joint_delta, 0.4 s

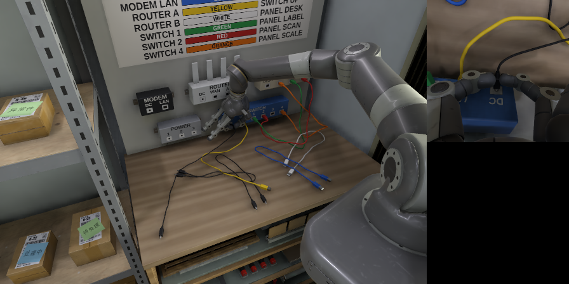R joints 47 84 70 71 -104 76 -78, 772 -163 71, 19 -3 -98, 16 99 0, 5, tips 0 -16 157, 30 127 155, 0 12 159, -30 126 156. Torso joints 884. Base. Camera 2 438 711, 68 -44 -59, -56 -82 -4

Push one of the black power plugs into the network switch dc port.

R566509517622383392654495t500518489i500500500m500471479r500501499 B500500500
